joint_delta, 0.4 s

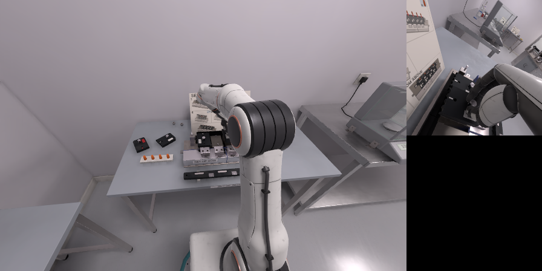R joints -7 21 91 -68 96 87, 628 -79 961, 3 -5 -100, -13 -99 4, 6, tips 21 53 176, 33 80 177, 9 79 177, -15 61 79, -31 59 72. Torso joints 427. Base. Head -6 42. Camera 25 148 1500, 74 -8 -67, -10 -99 0

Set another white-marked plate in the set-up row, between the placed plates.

R500508494500502511494t500513496i498492497m500494497r500500500l501500500 B500500500
